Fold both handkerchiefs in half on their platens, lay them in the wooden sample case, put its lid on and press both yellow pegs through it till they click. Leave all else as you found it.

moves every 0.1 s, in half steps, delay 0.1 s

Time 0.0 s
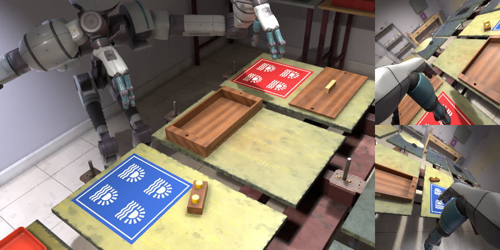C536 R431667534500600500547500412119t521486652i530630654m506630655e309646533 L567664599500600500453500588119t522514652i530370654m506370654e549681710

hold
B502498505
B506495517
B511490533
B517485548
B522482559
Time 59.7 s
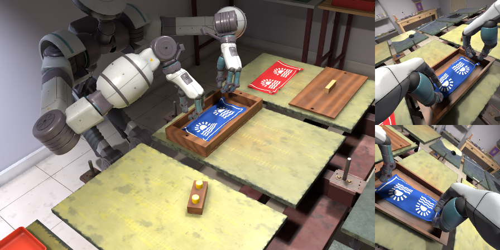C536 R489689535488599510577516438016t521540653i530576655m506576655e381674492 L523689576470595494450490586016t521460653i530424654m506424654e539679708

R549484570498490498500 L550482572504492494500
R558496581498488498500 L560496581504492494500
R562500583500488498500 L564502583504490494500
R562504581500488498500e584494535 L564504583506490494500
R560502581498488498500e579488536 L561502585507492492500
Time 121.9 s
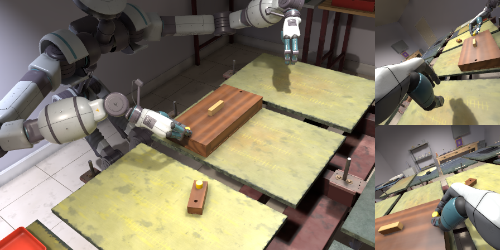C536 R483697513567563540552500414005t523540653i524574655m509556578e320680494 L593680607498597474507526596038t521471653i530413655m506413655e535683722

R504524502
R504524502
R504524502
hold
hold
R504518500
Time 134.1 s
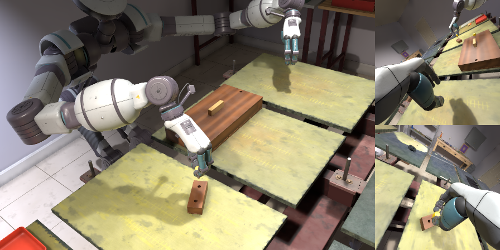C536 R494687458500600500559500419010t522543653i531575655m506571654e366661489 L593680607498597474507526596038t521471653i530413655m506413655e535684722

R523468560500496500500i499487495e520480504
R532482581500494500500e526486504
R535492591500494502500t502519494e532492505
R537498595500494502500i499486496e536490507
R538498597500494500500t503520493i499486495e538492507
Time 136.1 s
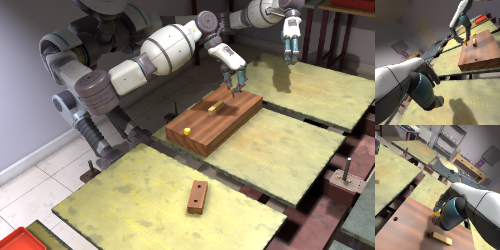C536 R531679557500600500574500433010t522543653i531575655m506571654e417649508 L593681607498597474507526596038t521471653i530413655m506413655e535683722

R536498597500494500500e562492547
R533504587500494498500e556488547
R528510572500496498500
R518522548500496500500
R508532523
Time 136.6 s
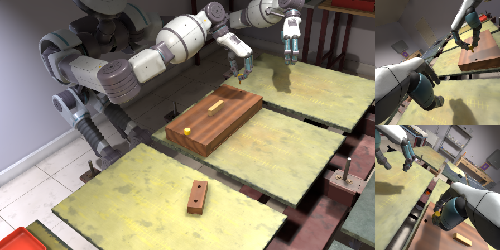C536 R539680581500600500577500437010t522543653i531575655m506571654e433647520 L593681607498597474507526596038t521471653i530413655m506413655e535683722

R504532506
R500524500
R498514500
hold
R500502500
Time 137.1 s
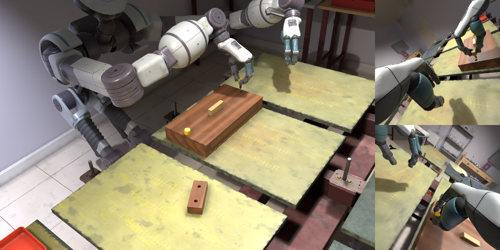C536 R540687582500600500578500437010t522543653i531575655m506571654e435651521 L593680607498597474507526596038t521471653i530413655m506413655e535683722

hold
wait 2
R500502498500500498500
R500506496498500496500
R498510494498500496500
R500512496498500496500
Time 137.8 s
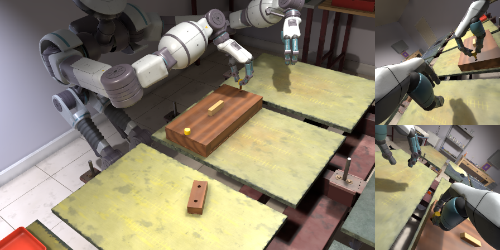C536 R540688582501600500578499437010t522543653i531575655m506571654e434652521 L593681607498597474507526596038t521471653i530413655m506413655e535683722

R500514498
R500516500
R500516500
R500516500
R500514500e498502498
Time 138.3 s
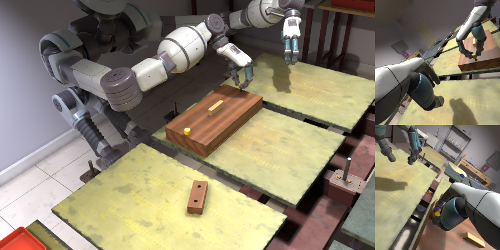C536 R540691581503600499578497437010t522543653i531575655m506571654e434655520 L593681607498597474507526596038t521471653i530413655m506413655e535683722

R500510500
R500506500
R500506500
hold
hold
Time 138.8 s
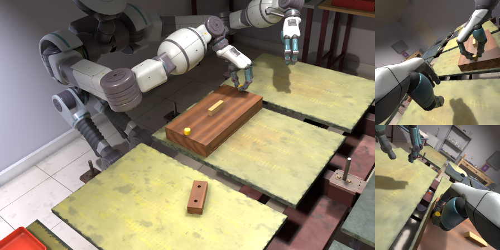C536 R540693581503600499578497437010t522543653i531575655m506571654e433655519 L593680607498597474507526596038t521471653i530413655m506413655e535683722

hold
R502506498t504524491i498482493m501493497
R502508498t504526491i498481493m501492497
R502510500
R502508500
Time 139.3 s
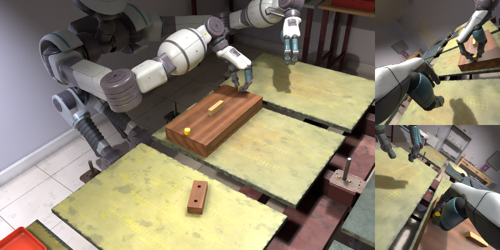C536 R540694581503600499578497437009t522543653i529575655m506570654e433655519 L593680607498597474507526596038t521471653i530413655m506413655e535683722

R500508500
R502510500
R502512500
hold
hold
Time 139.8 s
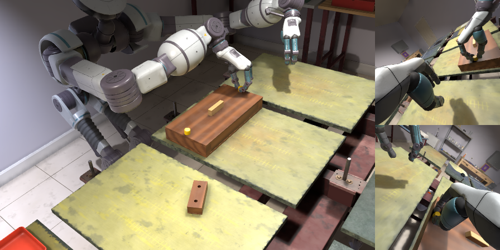C536 R540695581503600499578497437009t523543653i529575655m506570654e433656519 L593680607498597474507526596038t521471653i530413655m506413655e535683722

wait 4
R502514500
R502518500
R502520498
R502520498
R502520500
R502524500
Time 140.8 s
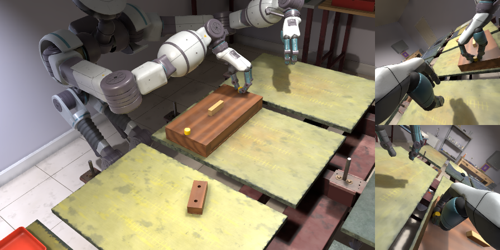C536 R540696581504600499578496437009t523543653i529575655m506570654e433657519 L593680607498597474507526596038t521471653i530413655m506413655e535683722

R504528500t502526489i500481493m500492496
R504532500
hold
R502534498
hold
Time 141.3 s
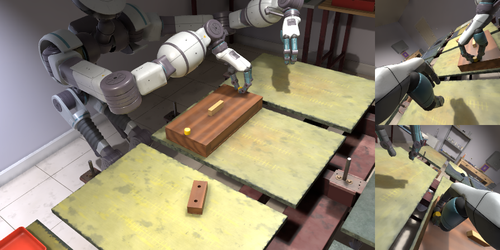C536 R540696581504600499578496437009t522543652i529575654m505570653e433657519 L593680607499597474507526596038t521471653i530413655m506413655e535683722

hold
R504534498
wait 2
R504526498
R504518496e500500500
R504510496e502496502
R504504496e502496502
R504502496
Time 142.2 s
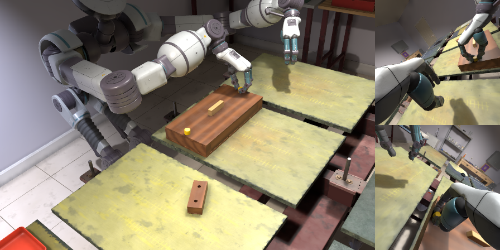C536 R540696581503600499578497437009t522543652i529575654m505570653e433656519 L593680607498597474507526596038t521471653i530413655m506413655e535683722

hold
R502504498
hold
Rt502520494i500486496m501495498
R502502498t500507498i500495498m500498499
R502500498t500499500i500501500m500501500
R502496498
R502486498i500501500m500501500
R502470498t500500499i500501500m500501500
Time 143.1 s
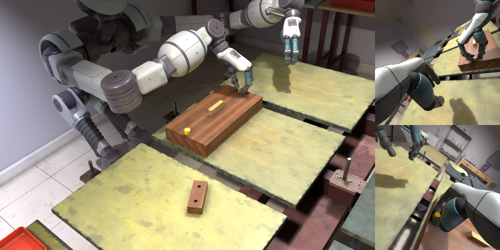C536 R540696581503600499578497437013t522540653i530576655m505571654e433656519 L593680607498597474507526596038t521471653i530413655m506413655e535683722

R500460498t500499500i500503500m500503500
R492462493t500495500i500505500m500508500
R483470483t499495501i500504500m500509501e483480489
R469468463e464480473
R454468446e449486462
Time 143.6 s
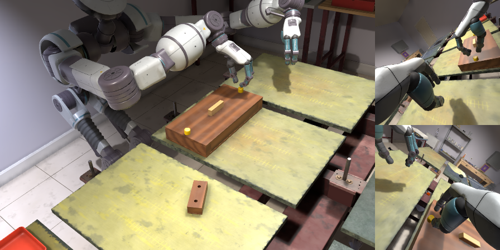C536 R539687579503600499578497437022t522536653i530580654m505578654e432652518 L593681607498597474507526596038t521471653i530413655m506413655e535683722

R441478431e432496450
R436488423502500502500m501501500e424504448
R432498420e416508447
R430500420
R430500420
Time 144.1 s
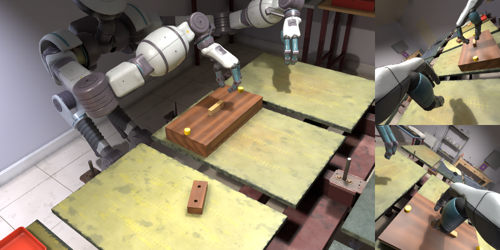C536 R523682561503600499578497437026t521535653i530581655m506581654e413651505 L593680607498597474507526596038t521471653i530413655m506413655e535683722

R430502420e411508461
R430500420500500504500
R430498420
R432500420e406510472
R432500418502500502500e407508479
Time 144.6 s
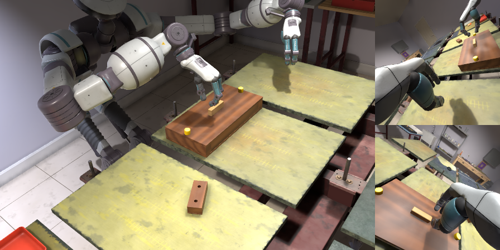C536 R503682536502600499578498437026t521535653i530581655m506581654e382655492 L593680607498597474507526596038t521471653i530413655m506413655e535683722

R432500420e407510483
R436504427e411510487
R450514444500500502500
R467520461
R486520479
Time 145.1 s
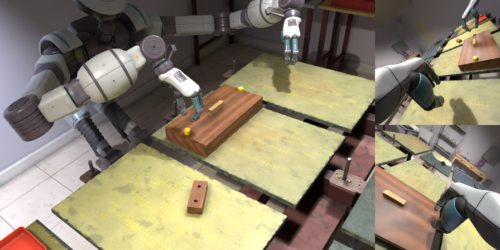C536 R487683519501600500578499437026t521535653i530581655m506581654e363657489 L593680607498597474507526596038t521471653i530413655m506413655e535683722

R496516494
R500510500
hold
R500502500
hold
hold
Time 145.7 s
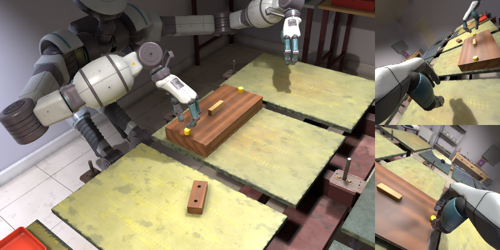C536 R485687516500600500578500437026t521535653i530581655m506581654e360660489 L593680607498597474507526596038t521471653i530413655m506413655e535683722

hold
R500504498t500504500i500497500m500497500
R502506496t500505500i500495500m500495500
R502508496t500505500
R500508500t500504500i500495500m500495500
R500510500t500504500i500495500m500495500
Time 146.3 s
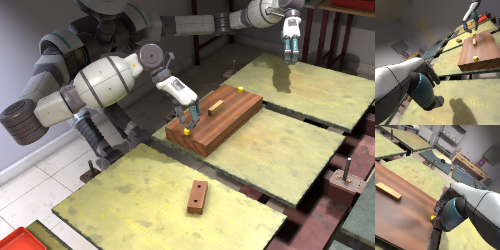C536 R486688515500600500578500437017t522540653i530577655m506577654e360660489 L593681607498597474507526596038t521471653i530413655m506413655e535683722

R500510500t500504500i500495500m500495500
R500508500t500504500i500495500m500495500
R500506500t500504500i500495500m500495500
R500506500t500504500i500495500m500495500
R500508500t500504500i500494500m500495500
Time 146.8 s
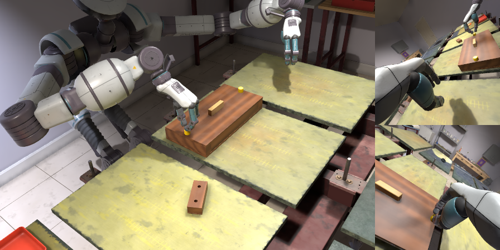C536 R486690515500600500578500437003t522545653i530569655m506569655e360661489 L593681607498597474507526596038t521471653i530413655m506413655e535683722

R500510500t500505500i500496500
R500510500t500503500i500499500m499500500
R500512500t501510497i500492497m500496498
R500518502t502523491i499484493m500492497
R500522502t504535483i499475488m501489495
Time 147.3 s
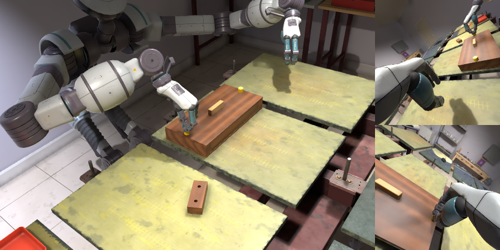C536 R486692515501600500578499437000t522550653i530565655m506563653e360662489 L593680607498597474507526596038t521471653i530413655m506413655e535683722

R502526500t505536482i499474487m501490495
R502530498t505531485i499476489m501493496
R502536496t505527488i499479491m500495498e494504500
R502538496t504522491i499482493m500496499e494506500
R502540496t503517494i497488495m500498500
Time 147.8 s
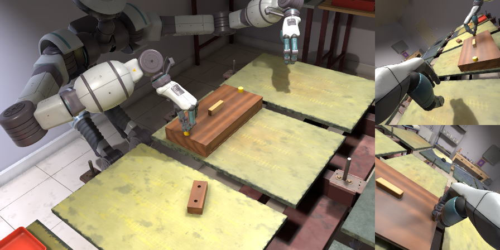C536 R485693516501600500578499437000t520553652i533561654m506560652e359663489 L593680607499597474507526596038t521471653i530413655m506413655e535683722

Rt503512496i496493497m500499501
R502540496i499491496m500500501
Rt504514495i499490496
hold
Rt504516494i499489495m500499501
hold
Rt504518493i499487494m501498500
hold
Rt505519492i499486494
Rt505520492i499485494m500497500
R502538494
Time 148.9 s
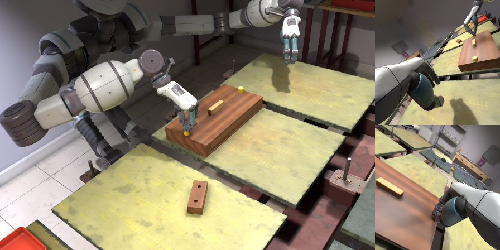C536 R486693516501600499578499437000t519552652i530563654m506560651e359663489 L593680607498597474507526596038t521471653i530413655m506413655e535683722

R502528496t505522491i498485493
R502516496t505523491i498485493
R500502496t505524490i499484492m500496499
R500488494t506525490i500483492
R500472496t505526489
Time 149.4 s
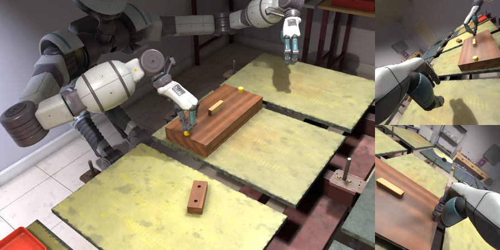C536 R486693516500600500578500437000t520552652i531561654m506559652e360662489 L593681607498597474507526596038t521471653i530413655m506413655e535683722

R500460500t504519492i493492496m501496498
R500462502i493494497m501496498
R500470500i494491496m501495498
R500484498t506520491i497485493m501493497e504486502
hold
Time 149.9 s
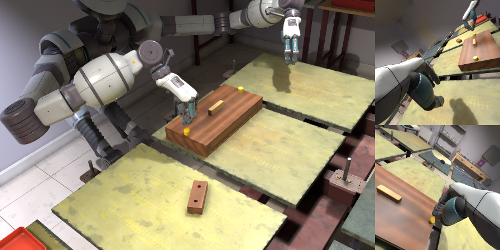C536 R486684516500600500578500437000t518558651i531562654m505563653e361659489 L593680607498597474507526596038t521471653i530413655m506413655e535683722

R500498500t507519492i499485493
Rt507514494i502488495m501494497
Rt506508497i503493497m501497499
Rt505502499i503497499m500499500
Rt503496500i501501500m500501501
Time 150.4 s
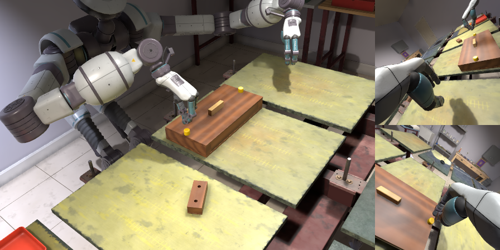C536 R486683516500600500578500437000t517557650i530562654m505563654e361658489 L593680607498597474507526596038t521471653i530413655m506413655e535683723

Rt502494501i501502501m499502501
R498500500t501494501i501503501m499503501
R490494499t501487502i502510503m498510502
R480484498t501476502i502521503m498520502
R462470497t501471501i501527501m500525501
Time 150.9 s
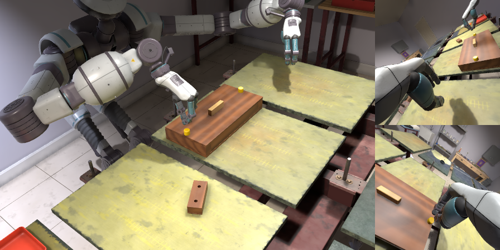C536 R485683516500600500578500437000t519550651i532566655m504568655e360658489 L593681607498597474507526596038t521471653i530413655m506413655e535683723

R448462496i500523500m501517499
R438456495t501488500i498513498m502512498
R436452493t501496500m502505499
R438454493t501499500i498501498
R444458496t501501501m501500500e452480504
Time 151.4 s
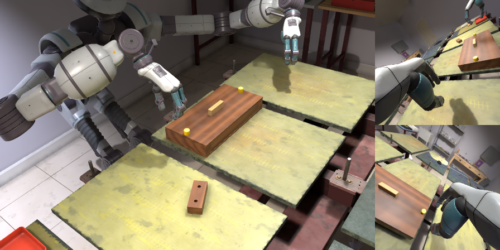C536 R469671514501600500578499437053t520521652i532595656m505594655e345655489 L593680607498597474507526596038t521471653i530413655m506413655e535683723

R460468497i499499500
R474478498
R488490497t501501500i499499500m500499499
hold
R500500500
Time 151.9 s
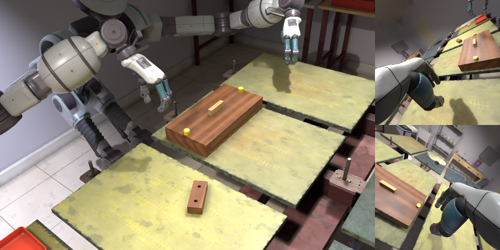C536 R461665513501600500578499437051t521522653i530594655m505594655e340652490 L593680607498597474507526596038t521471653i530413655m506413655e536684722

hold
hold
hold
hold
hold
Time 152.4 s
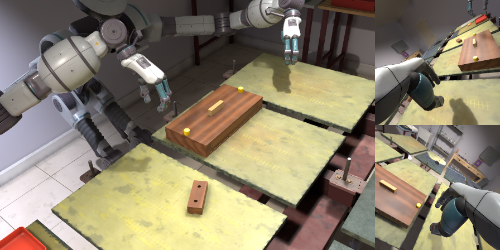C536 R461665513500600500578500437050t521523653i530593655m505593654e340652490 L593680607498597474507526596038t521471653i530413655m506413655e536684722

hold
hold
hold
hold
hold
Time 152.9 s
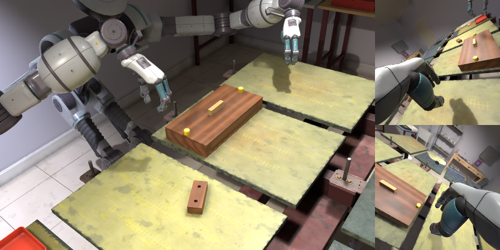C536 R461665513500600500578500437050t521523653i530593655m505593654e340652490 L593681607498597474507526596038t521471653i530413655m506413655e536684722

done
